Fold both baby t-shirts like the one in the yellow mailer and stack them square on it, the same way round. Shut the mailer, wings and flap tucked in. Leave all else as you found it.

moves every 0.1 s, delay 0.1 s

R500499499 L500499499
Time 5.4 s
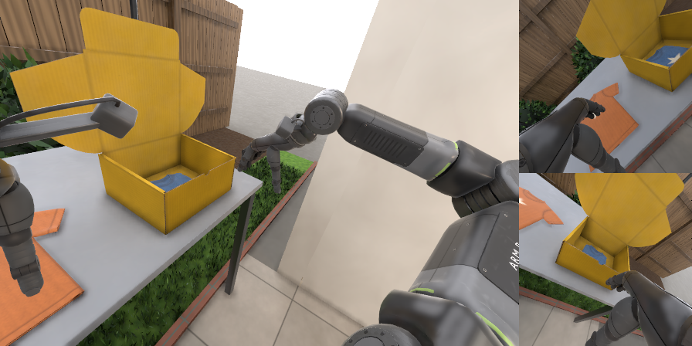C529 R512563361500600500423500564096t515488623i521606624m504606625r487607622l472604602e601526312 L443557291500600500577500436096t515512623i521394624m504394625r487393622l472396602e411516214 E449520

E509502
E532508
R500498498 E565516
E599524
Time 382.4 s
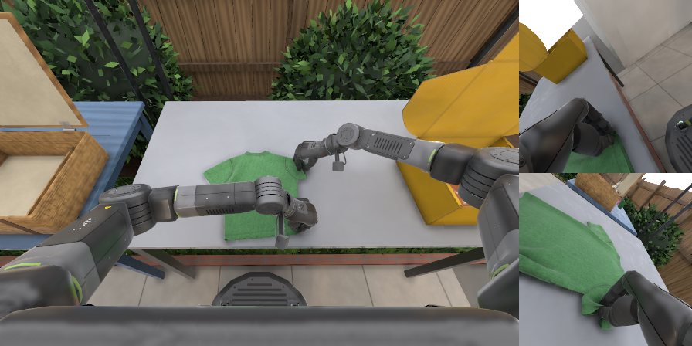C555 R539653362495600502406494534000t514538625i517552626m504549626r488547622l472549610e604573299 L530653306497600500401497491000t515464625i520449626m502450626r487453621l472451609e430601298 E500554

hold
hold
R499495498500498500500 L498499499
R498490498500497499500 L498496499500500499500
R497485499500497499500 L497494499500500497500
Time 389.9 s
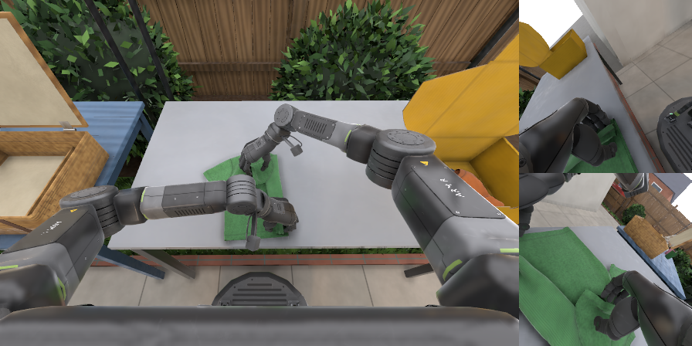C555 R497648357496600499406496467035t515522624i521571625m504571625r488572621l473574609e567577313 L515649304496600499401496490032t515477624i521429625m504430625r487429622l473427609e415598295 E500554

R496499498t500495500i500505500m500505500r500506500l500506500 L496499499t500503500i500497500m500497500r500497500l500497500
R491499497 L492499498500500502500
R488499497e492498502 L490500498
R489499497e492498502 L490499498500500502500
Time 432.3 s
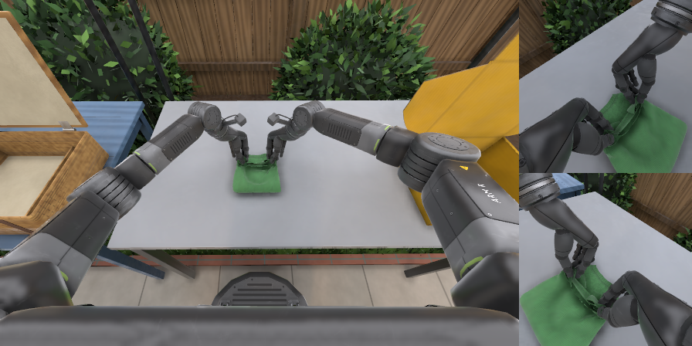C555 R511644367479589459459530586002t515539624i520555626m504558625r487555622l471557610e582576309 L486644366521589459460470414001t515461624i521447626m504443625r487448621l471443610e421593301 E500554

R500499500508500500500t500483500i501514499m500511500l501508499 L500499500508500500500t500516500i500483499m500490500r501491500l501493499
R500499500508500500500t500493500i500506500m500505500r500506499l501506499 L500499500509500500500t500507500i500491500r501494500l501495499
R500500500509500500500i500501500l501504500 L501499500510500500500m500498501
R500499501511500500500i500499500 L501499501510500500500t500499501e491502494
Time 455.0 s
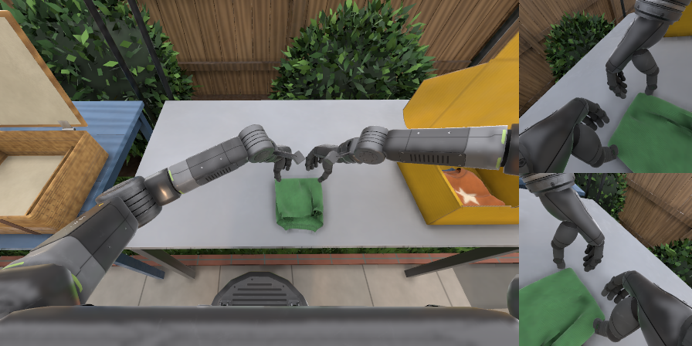C555 R546641348487598484455508589042t515518624i521575625m504575625r487576621l473578609e616551292 L520640348511598484452491413041t515481625i521425625m504425626r488425622l472422609e431599300 E500554

R499516497 L501516498
R499514498 L500514498
R499512498 L499513498
R499511498 L499513498
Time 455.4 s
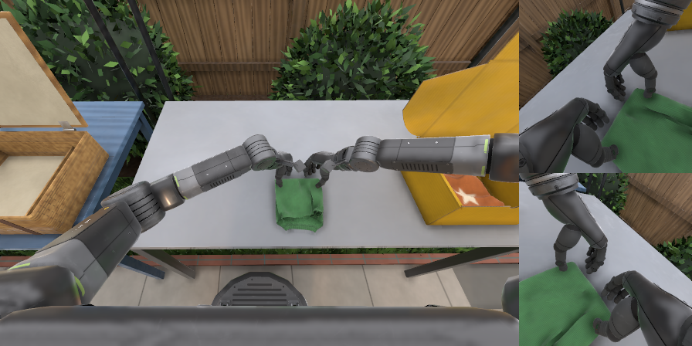C555 R546648348488598484455509589042t515518624i521575625m504575625r487576621l473578609e615555293 L521647348511598484452491413041t515481625i521425625m504425626r488425622l472422609e433602298 E500554

R499509499 L499510498
R499505499 L499506498
R499502499
hold
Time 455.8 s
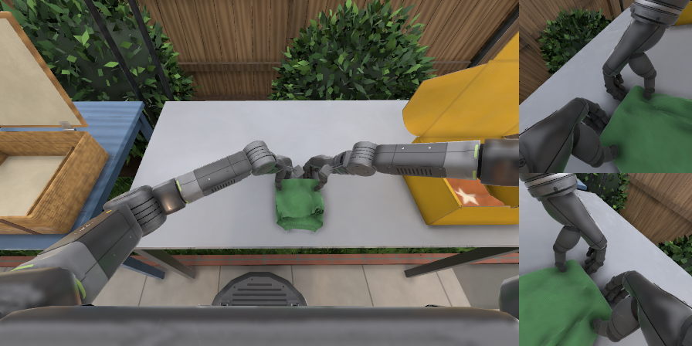C555 R546652348487598484455508589042t515518624i521575625m504575625r487576621l473578609e614558294 L521652348512598484452492413041t515481625i521425625m504425625r488425622l472422609e433603297 E500554

R500501499t500501501 Lt499501499
L499502499
R500501498500500499500t500503501i500497500m500498501r500497500l500497500 Lt499496500i500502500m500503500r500503500l500504500
Rt500506500i500495500m500496501r500495500l500495500 L498502498t500496500i500505500m500505500r500506500l500506500
R501501497t500507499l500495500
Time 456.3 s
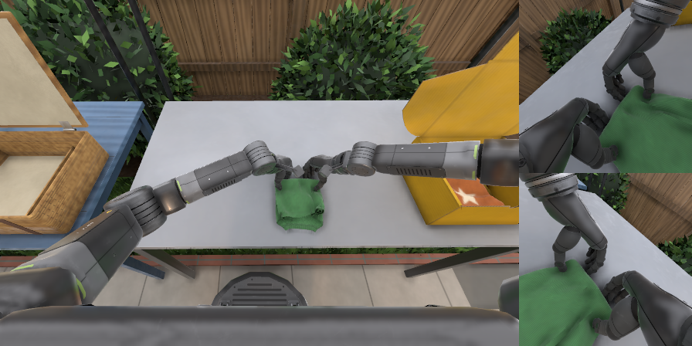C555 R546652348488598485455508589040t515519625i521574625m504574625r487574621l473576609e614558294 L521652348512598485452492413040t515481624i521426625m504426625r488426622l472424609e433603297 E500554

Ri500495500m500495500r500495500l500495500 L498501497t500495500i500505500m500505500r500506500l500505500
R501501497t500506500i500495500m500495500r500495500l500495500 L498501497i500505500m500505500r500506500l500505500
Ri500495500m500495500r500495500l500495500 L498501497i500505500m500505500r500506500l500505500
R500501497t499504500i500495500m500495500r500495500l500495500 Lt500495500i500505500m500505500r500506500l500505500
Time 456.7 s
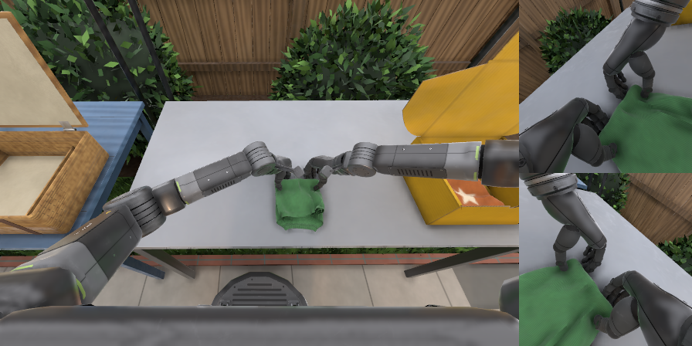C555 R546652347488598485455508589029t516524625i521568625m504568625r487568621l472570609e614558294 L521652347511598484452492413030t515478624i521432625m504433625r488434622l472431609e433603297 E500554

R500501497t499506500i500495500m500495500r500495500l500495500 L498502497t500495500i500505500m500505500r500506500l500505500
R500501497t499506500i500495500m500495500r500495500l500495500 Lt500495500i500505500m500505500r500506500l500505500
R501501497t500506500i500494500m500495500r500495500l500495500 L498502497t500494500i500505500m500505500r500506500l500505500
Rt500507500i500494500m500495500r500495500l500495500 L498502497t500494500i500506500m500505500r500506500l500505500
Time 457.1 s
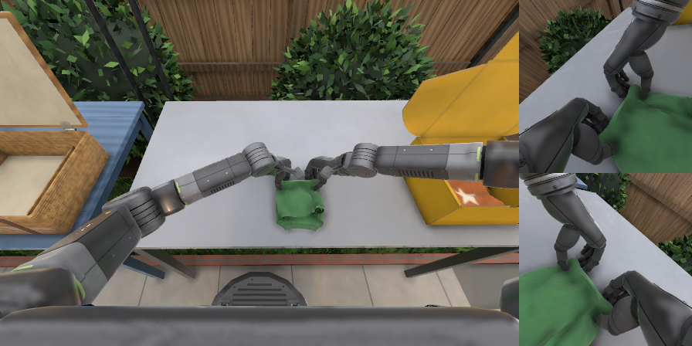C555 R546652346488598485455509589019t515528625i521562626m504562626r487562621l472564609e615558293 L521652346511598484452492413022t515475625i521437626m504439625r488441622l472437609e432604297 E500554

R501502498t500508499i500494500m500495500r500495500l500495500 L498502497t500493500i500506500m500505500r500506500l500505500
R500502497t500508499i500493500m500494500r500495500l500495500 Lt501493500i500506500m500505500r500506500l500505500
R500502497t500503499i500493500m500494500r500495500l500495500 L497502498t501492500i500507500m500505500r500506499l500505500
R501502497i500492499m500494499r500495500l500495500 L497503498t501496499i500508499m500506499r500506499l501505500
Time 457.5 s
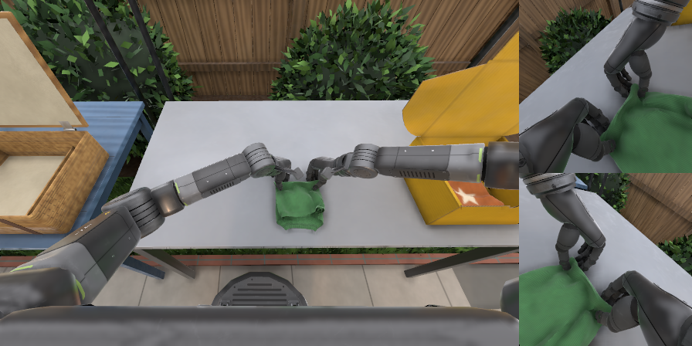C555 R547652346488598485455508589010t515532625i521557627m504556626r487556622l472557609e615558293 L521651346511598484452492413013t515471625i521443626m504444626r487448622l472443609e432604297 E500554

Ri500490497m500493499r500495500l500495500 L498503498t500497499i500509499m500506500l501505500
Rm500493499r500495500l500495500 Li500509498m500506500l500505500
Ri499496498r500495500l500495500 Lm500506500l500504500
Rt500511497i498494498m500498498 Lt500489497i499507497m500503498
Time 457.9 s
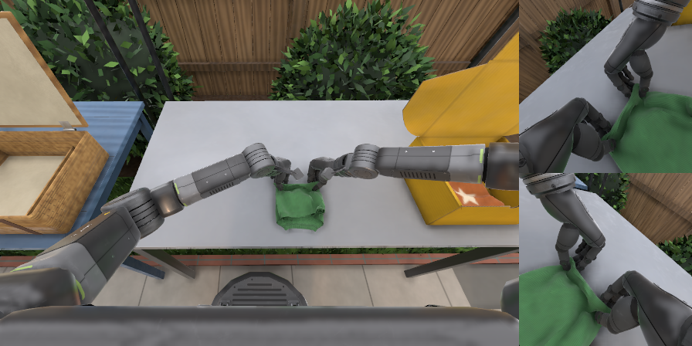C555 R547652345488598485455508589006t516530625i522552626m504551626r487550622l472551609e616558292 L521651345512598484452492413007t515471625i522448626m504449626r487453621l472450609e432604296 E500554

Rt501524492i498488495m500495496 Lt501476493i498513495m500505496
Rt503534486i498481492m501492495 Lt503465486i497518492m501508494
Rt503535485i498480491m501491495 Lt504463484i497520491m501509495
Lm501510495
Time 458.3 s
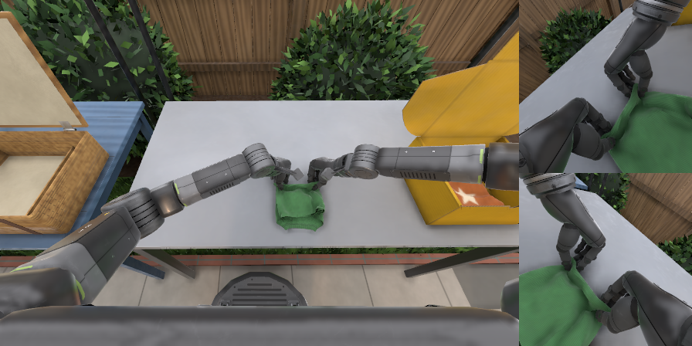C555 R547652345488598485455508589003t516533624i521552626m504551625r487547622l472549609e616558292 L521651345512598484452492413003t516467625i522450626m504449626r487453621l472451609e432604296 E500554

Ri498479491
R501501499t504534484m500490495 L497501499i497520490m500511494
R501495497499500500500i498479490m500489495 L497495497499499500500t504465484
R502488495498499501500t503536484i497480490e502486500 L497488496498499500500
R502482495498499501500e504482498 L497483495498499499500i497521490m502511495
